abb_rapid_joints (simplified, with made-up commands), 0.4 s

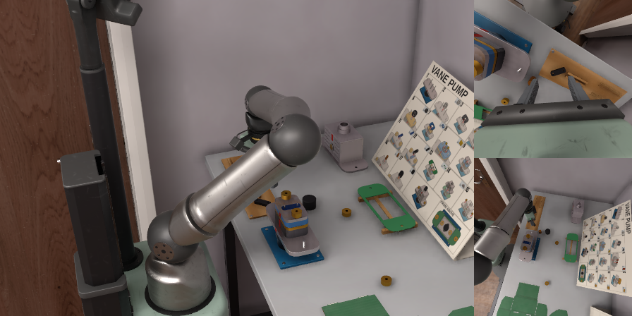R joints 35 46 99 128 -49 70 56, 315 224 961, 0 0 -100, -55 83 0, 60. Torso joints 462. Base. Camera -107 -1229 1993, 20 82 -54, 96 -27 -5
MoveAbsJ [35.0,45.7,99.3,127.9,-48.7,70.4,55.6], v10, fine, tool0;
g_MoveTo 60.2;
Set_torso [461.7];
Set_base [0.0,0.0,0.0];

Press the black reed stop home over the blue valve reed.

MoveAbsJ [28.1,49.9,92.7,129.6,-55.8,67.7,47.5], v150, fine, tool0;
Set_torso [460.6];
Set_base [0.1,0.1,0.0];
